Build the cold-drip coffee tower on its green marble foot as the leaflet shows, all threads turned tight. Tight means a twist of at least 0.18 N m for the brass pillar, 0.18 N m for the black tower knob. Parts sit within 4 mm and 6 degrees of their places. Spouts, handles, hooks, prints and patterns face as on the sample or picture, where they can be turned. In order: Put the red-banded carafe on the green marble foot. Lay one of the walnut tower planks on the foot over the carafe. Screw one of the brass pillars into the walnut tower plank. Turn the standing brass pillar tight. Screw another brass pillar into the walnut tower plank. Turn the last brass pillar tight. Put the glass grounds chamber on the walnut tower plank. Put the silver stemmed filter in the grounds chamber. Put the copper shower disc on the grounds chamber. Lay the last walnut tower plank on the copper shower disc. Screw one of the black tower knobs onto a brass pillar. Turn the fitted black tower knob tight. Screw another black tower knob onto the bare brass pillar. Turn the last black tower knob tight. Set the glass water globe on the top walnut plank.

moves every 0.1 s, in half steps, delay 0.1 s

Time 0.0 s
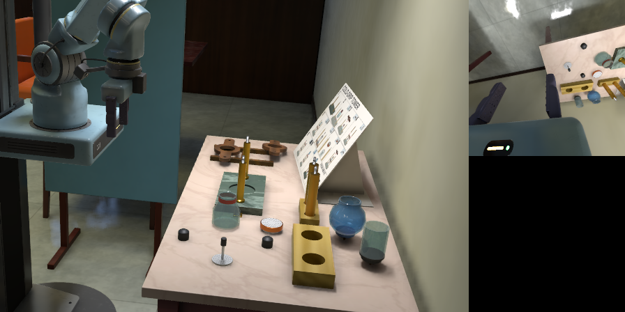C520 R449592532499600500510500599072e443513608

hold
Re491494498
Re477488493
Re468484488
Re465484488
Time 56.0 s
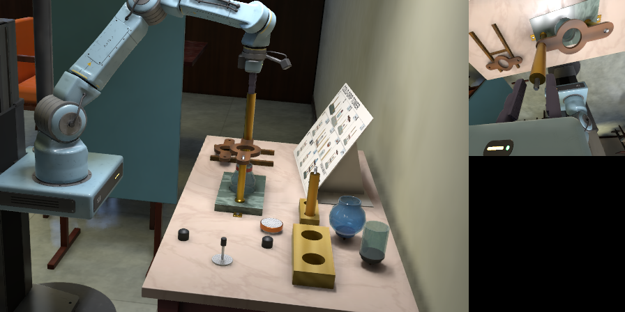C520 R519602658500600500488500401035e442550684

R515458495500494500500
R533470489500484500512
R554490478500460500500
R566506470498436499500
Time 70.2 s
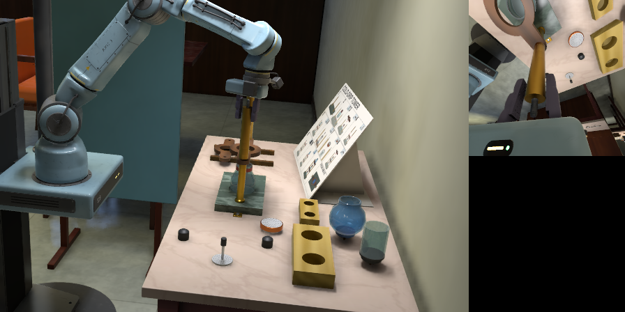C520 R519612618497600492597500474034e446544652

R501500517503386500500
R497498516504388501500
R494500513503390503500
R489500512502392501500
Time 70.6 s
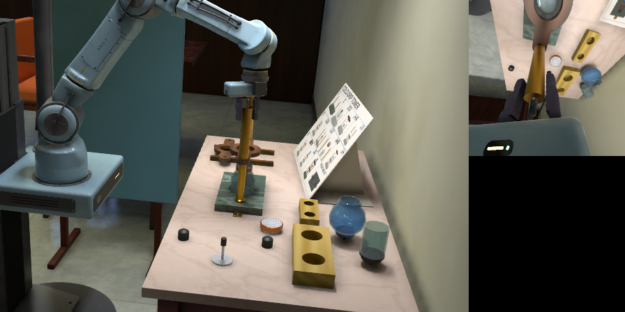C520 R519612621503600495583501556034e441541647

R488498511502394501500
R486500507502396501500
R486500504502396501500
R485500502500396503500
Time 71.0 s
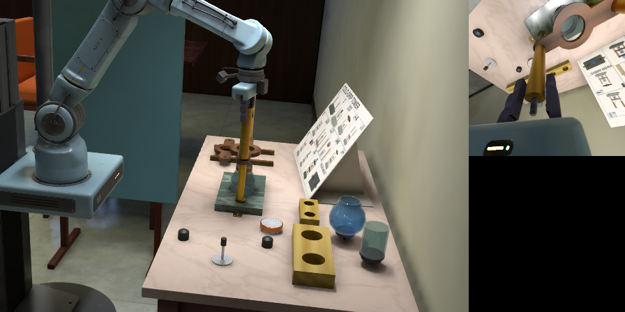C520 R517612623504600499529500596034e438540643

R484500500499396502500
R487500497499398502500
R487498491499396502500
R489500491499396502500
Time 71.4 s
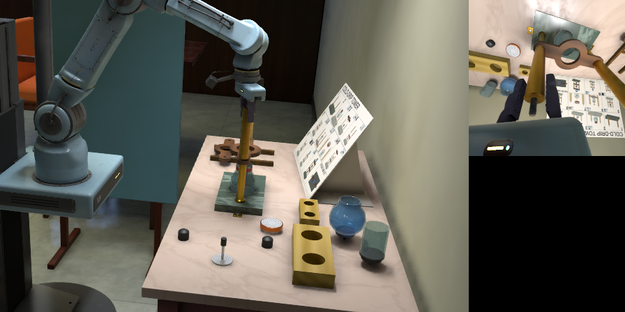C520 R514612623502600501454500589034e435539638

R491500489499398502500
R495500488499398502500
R500502484497396500500
R503502487497420500466
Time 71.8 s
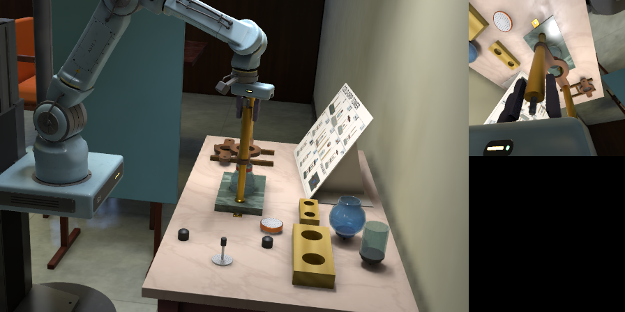C520 R512611621499600501405499531034e434539634

R502500494500462500500
hold
hold
hold
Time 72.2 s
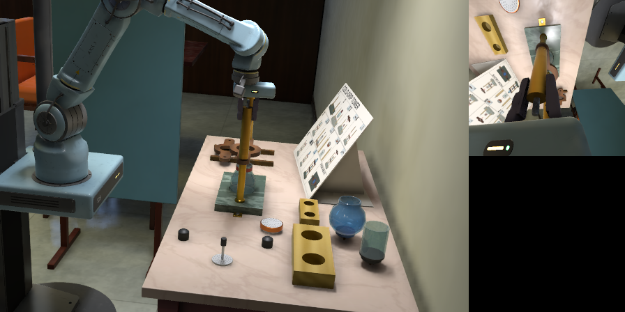C520 R512612619499600500400499495025e435539631

R500500500500500500500
hold
hold
R499500504500542500500
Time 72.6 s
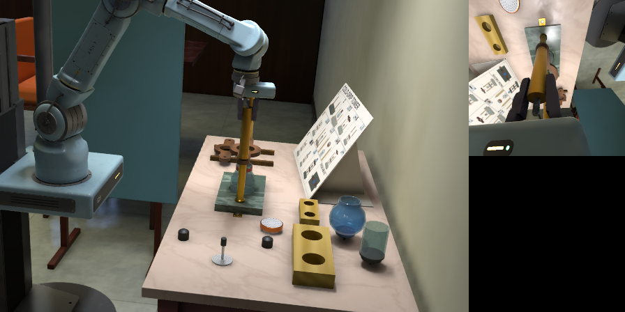C520 R512612619499600500400499495025e435539631

R499500510500586500500
R502500513500602500500
R504500511500602500500
R508500509500602500500
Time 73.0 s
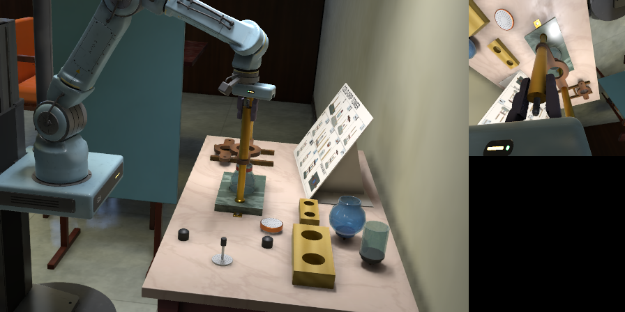C520 R513612621499600500414499551025e435539635

R509500508499604502500
R510500506499606502500e515506529
R512500505500606500500
R511502502499606502500
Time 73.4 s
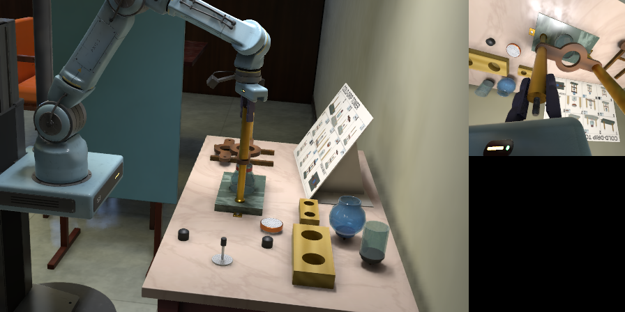C520 R514612623500600500466500594024e437540639

R511502499500608503500
R513500498502608501500
R511502494502608501500
R509502492502612501500
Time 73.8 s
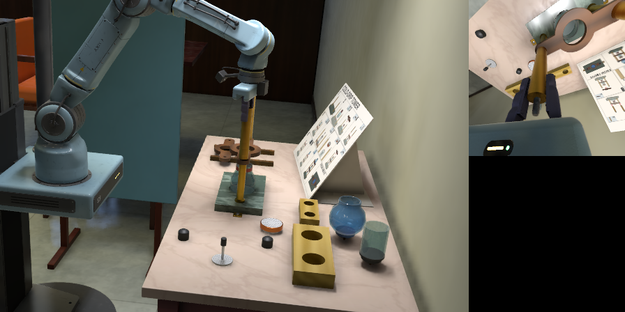C520 R517612622500600500544500590024e440541644

R509502489502614501500
R506502490502614501500
R503502487502612501500
R501502487502612501500
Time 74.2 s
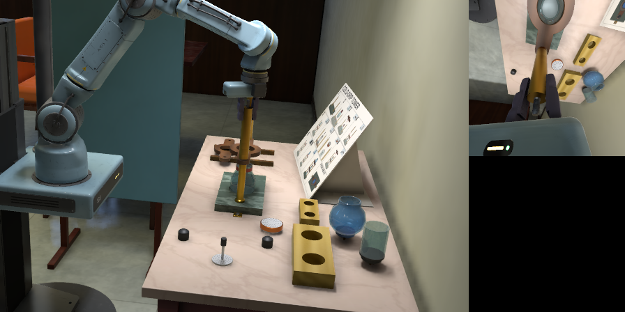C520 R518612621500600499596501526024e444543648

R499502486502616501500
R495502488502616501500
R492502488502618501500
R489502491502618501500
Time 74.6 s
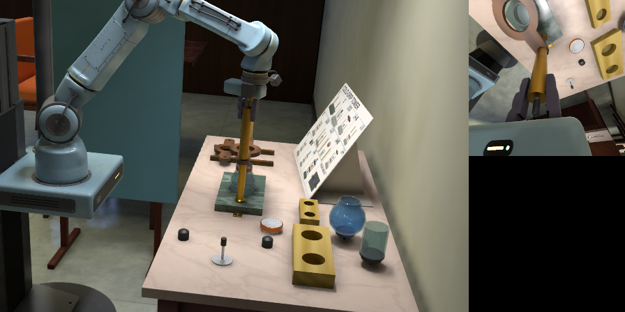C520 R518612618499600499583500445025e446545653

R488502492500616500500e511512536
R486502495500620500500e511514542
R489502498500596500510
R493502499500548500509
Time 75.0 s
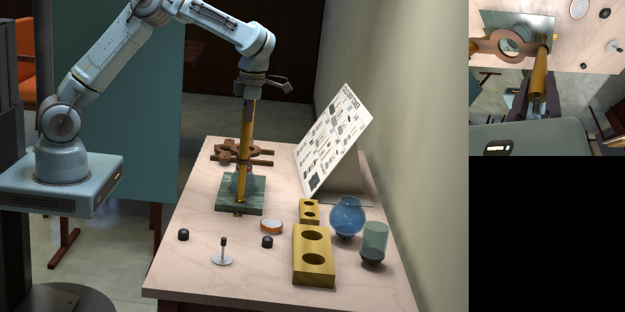C520 R516612616499600500509500400024e448547661

hold
hold
R504500498500476500500
R508500497500432500500
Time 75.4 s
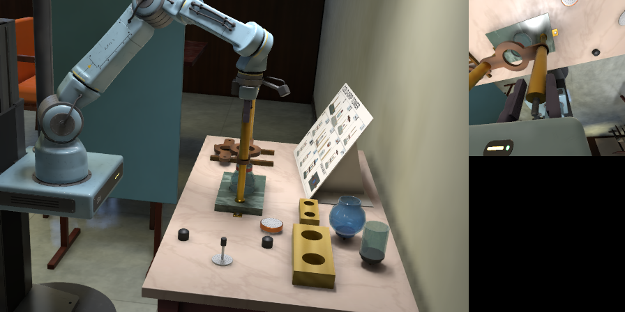C520 R515612616499600500489500401034e449548662

R514500496500396500500
R516498503501382498500
R513498509501382498500
R511498512500382500500
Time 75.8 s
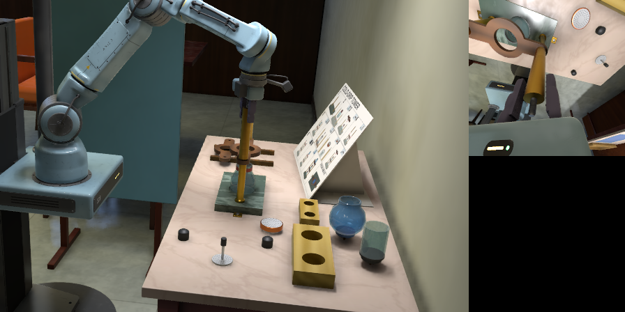C520 R517612616499600500552500414034e448546656

R509500514500382500500
R505502515500382500500
R500500516500382500500
R497498516500386500500
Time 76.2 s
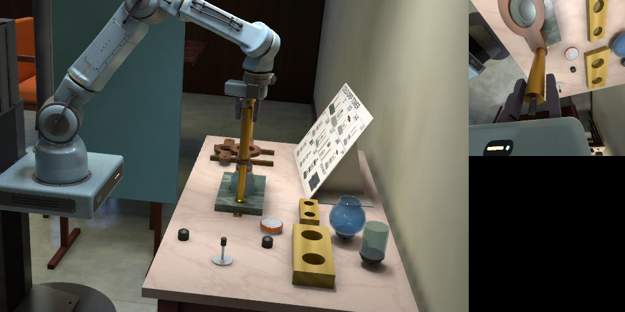C520 R519612619499600500599501487034e446545650

R495500514500386500500
R492500512500388500500
R488498511500388500500
R486500509500390500500
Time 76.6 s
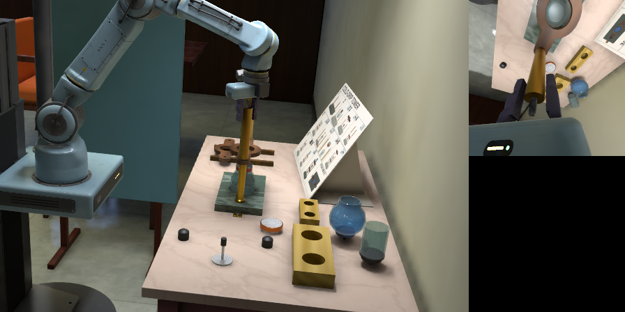C520 R518612622499600500568501574034e442542644

R486500507500392500500
R486500504500390500500
R484500500500392500500
R486500495501392498500
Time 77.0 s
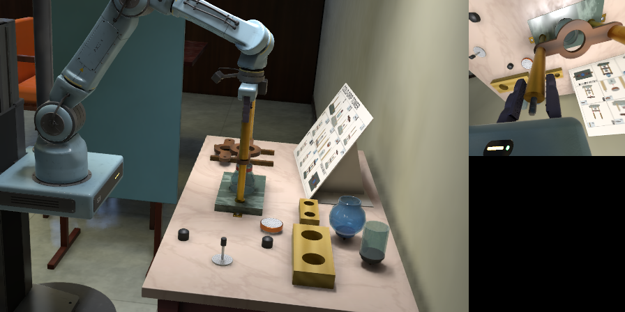C520 R515612624499600500503500600034e439540641

R487498494501396498500
R488500492500398500500
R491500489500396500500
R493500486500396500500
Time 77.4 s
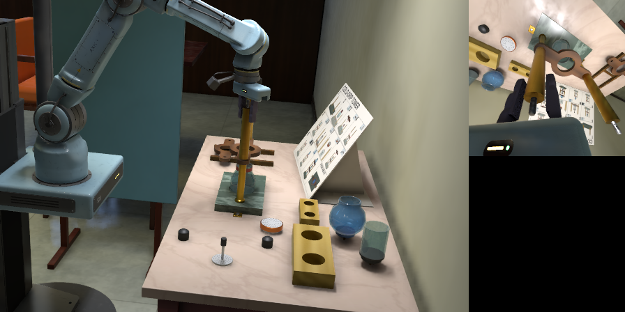C520 R512612623499600500431499573034e436539637

R498500487500398500500
R502502489500404500466
R502502491501436498500
R501500496501474498500
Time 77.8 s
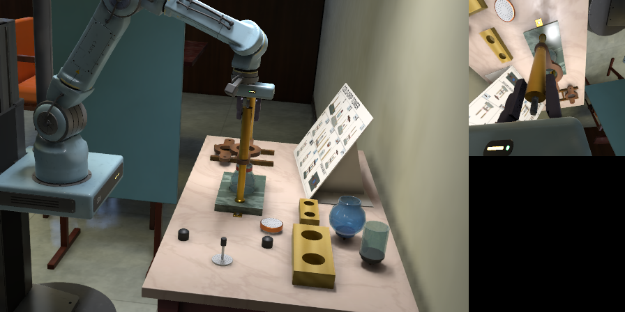C520 R512612620499600500400499506031e435539632

hold
hold
hold
hold
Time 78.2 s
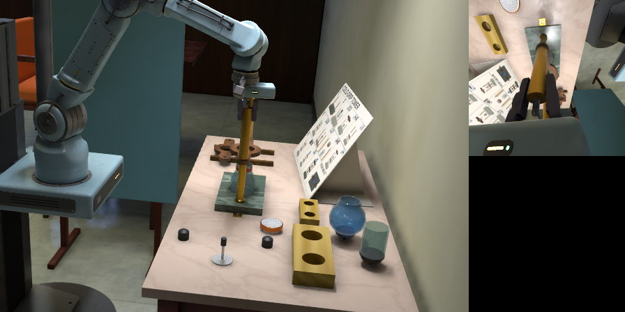C520 R512612619499600500400499494025e435539631

hold
R499500504500544500500
R499500510500586500500
R501500511500604500500
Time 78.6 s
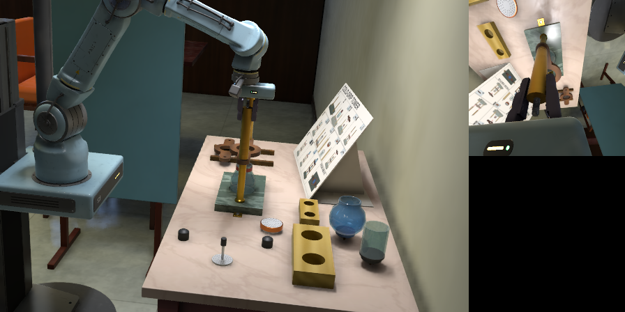C520 R512612620499600500401499515025e435539632

R504500511500606500500
R508500509500606500500
R509500508500604500500
R510500506500606500500
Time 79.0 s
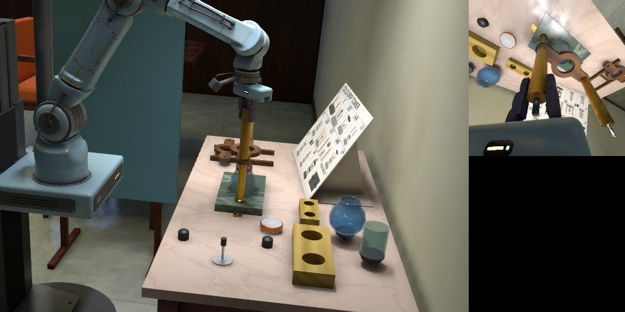C520 R513612622500600500440500580024e436539637

R510500504500606500500
R511500502502608501500
R511500499502608501500
R511500496502608501500
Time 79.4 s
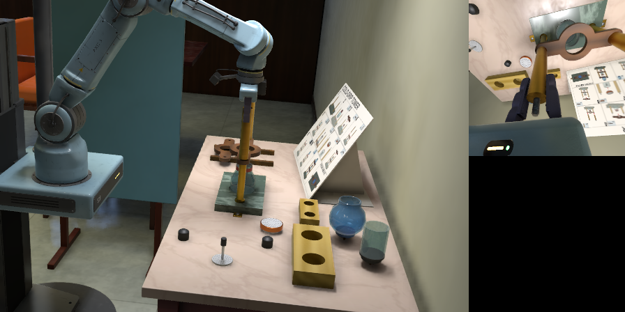C520 R516612623500600500516500599024e439540641

R511500494502608501500e519510524
R509500492502610501500
R508500491502614501500
R506500490502612501500
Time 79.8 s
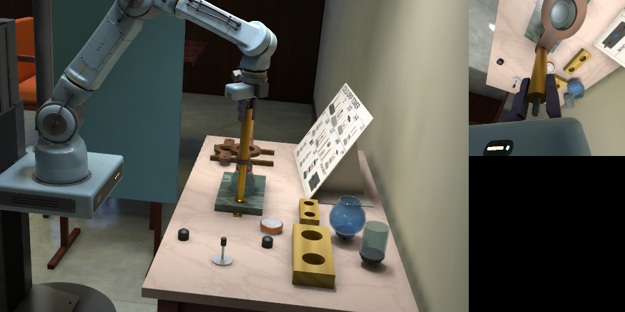C520 R518612621500600499583501555024e442542646

R503500487502612501500
R501500487502614501500
R498500487502614501500
R495500488502616501500
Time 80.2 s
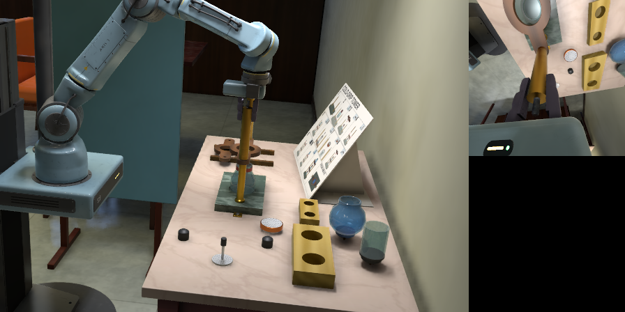C520 R518612619499600499593501464024e446544652

R494500489500618500500
R489502491500616500500
R490502494500616500500
R487502497500618500500
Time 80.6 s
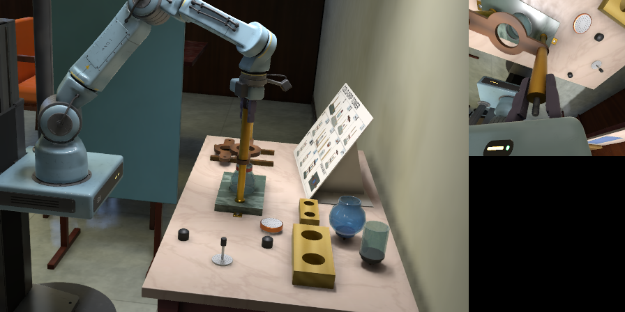C520 R517612617499600500542500409024e447546656

R489502498500596500510
R494500500500548500509
R499500502500514500500
hold
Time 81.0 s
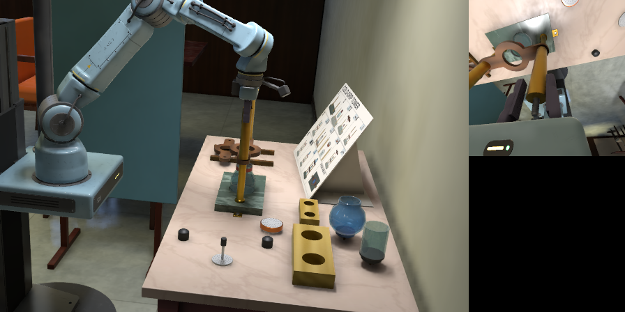C520 R515612616499600500488500401034e449548662

R503500500500478500500
R508500497500430500500
R514500496500394500500
R516498500501384498500
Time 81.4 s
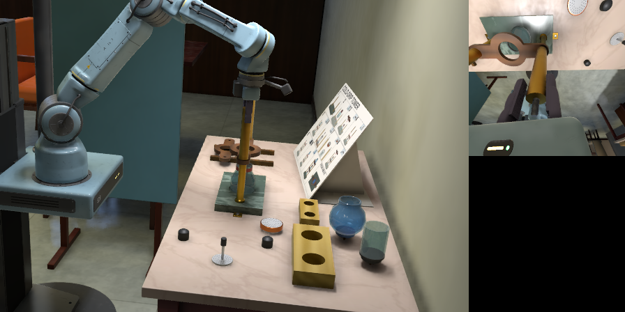C520 R516612616499600500521500402034e448547659

R513500509500382500500
R511500512500380500500
R509498514500382500500
R505500515500382500500
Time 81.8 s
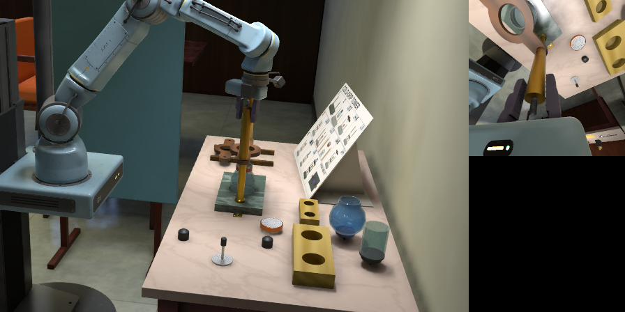C520 R519612618499600500589501454034e447545652

R501500517500382500500
R497500516500384500500
R494500513500386500500
R491500513500386500500
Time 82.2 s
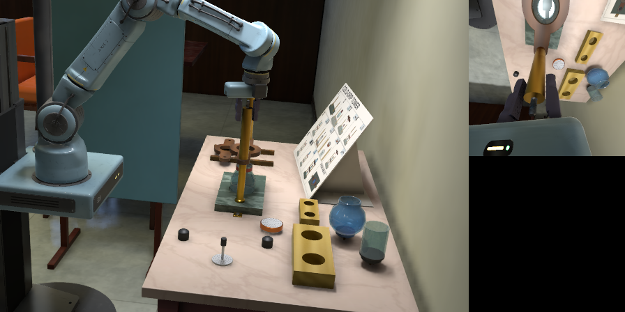C520 R519612621499600500592501539034e444543647

R489498512500386500500
R488500508500388500500
R488500505500394500500
R485500502500392500500
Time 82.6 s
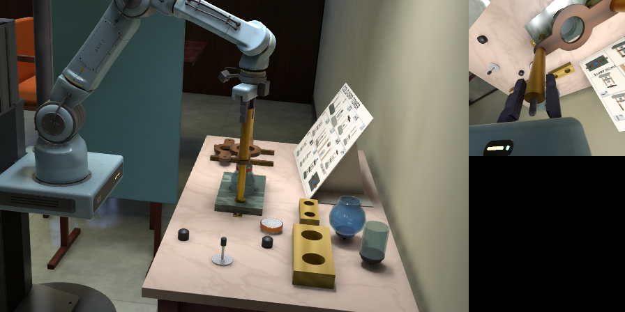C520 R517612623499600500533500594034e440541643

R483500501500392500500
R484498497500392500500
R487500494500396500500
R489500491500396500500
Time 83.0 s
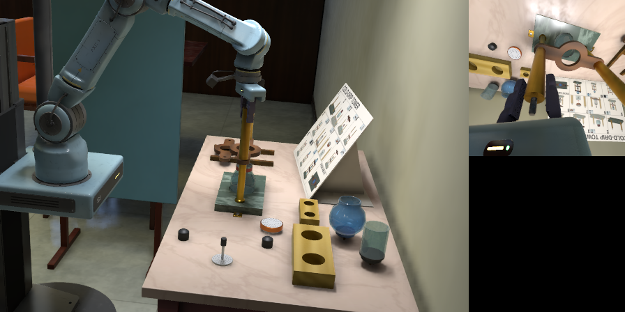C520 R513612623499600500446500584034e436539638

R491500489500398500500
R494500489500396500500
R498500487500396500500
R502500486501402498466
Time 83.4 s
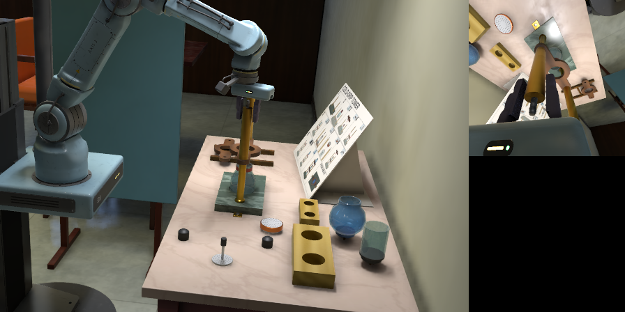C520 R512612621499600499405499532034e435539634

R502502491501438498500
R501502498500478500500
hold
R499500502
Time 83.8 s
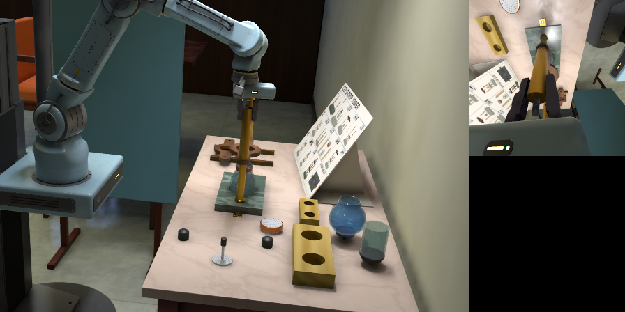C520 R512612619500600500400500495025e434539631

R499500502502500501500
hold
hold
R499500507502546501500
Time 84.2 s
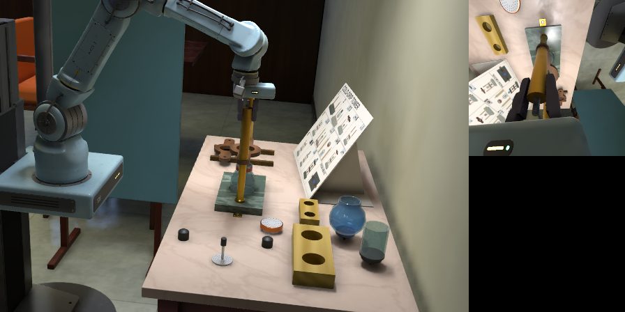C520 R512612619500600500400500494025e435539631

R501500511502590501500
R502500513502606501500
R505500512502606501500
R506500511502602501500
